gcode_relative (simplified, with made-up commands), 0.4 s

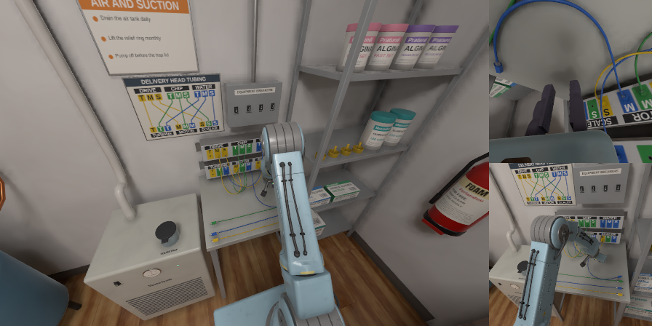R 612 -153 101, 31 -15 -94, 44 90 0, 22. Camera 23 159 735, 77 -23 -59, -29 -96 0

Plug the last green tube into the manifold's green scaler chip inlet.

G91 G1 X-33.1 Y-52.1 Z-3.6 A-2.4 B-4.2 C-27.1 S22.5
